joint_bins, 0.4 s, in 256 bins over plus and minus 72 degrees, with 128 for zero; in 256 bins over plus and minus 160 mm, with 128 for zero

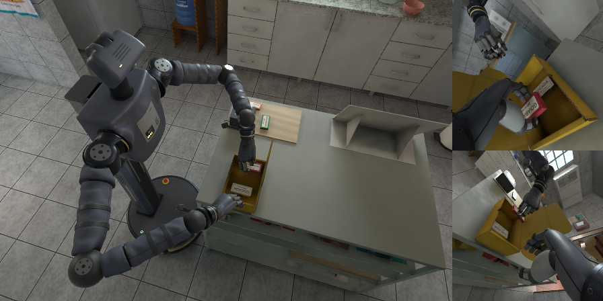R joints 75 71 -85 117 98 -31 -46, 504 -187 1034, 40 14 -90, 20 95 24, 39, tips 15 20 124, 21 74 125, 4 74 125, -13 75 121, -27 77 109. L joints 63 41 -71 107 76 -56 -36, 516 58 982, 31 0 -95, 0 100 0, 41, tips 15 -18 124, 24 -75 125, 6 -73 126, -10 -43 56, -22 -42 51. Torso joints 758. Base. Camera 586 -565 2002, -15 54 -83, 96 28 1

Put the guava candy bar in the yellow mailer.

128 128 128 128 128 128 129 105 128 128 128 128 128 128 128 128 128 128 128 128 128 128 128 120 124 124 122 120 136 125 69 128 128 128 128 128 128 128 128 128 128 128 128 128 128 128 128 128 128 128
